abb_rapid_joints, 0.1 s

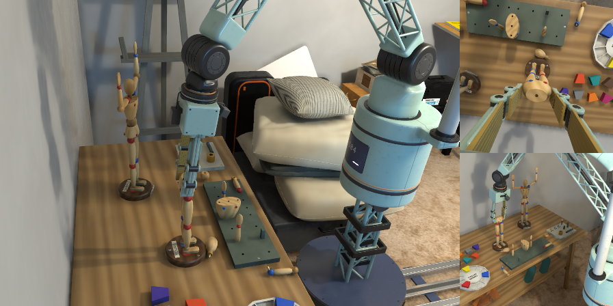R joints -17 42 102 -5 30 -158, 822 230 264, 13 0 -99, 0 100 0, 66. Torso joints 229. Camera 1000 1130 889, -27 -82 -50, -96 28 7
MoveAbsJ [-17.2,42.0,101.6,-4.9,29.7,-158.4], vmax, fine, tool0;
g_MoveTo 66.1;
Set_torso [229.3];

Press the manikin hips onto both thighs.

MoveAbsJ [-17.2,42.5,101.7,-5.0,28.9,-158.3], vmax, fine, tool0;
g_MoveTo 56.4;
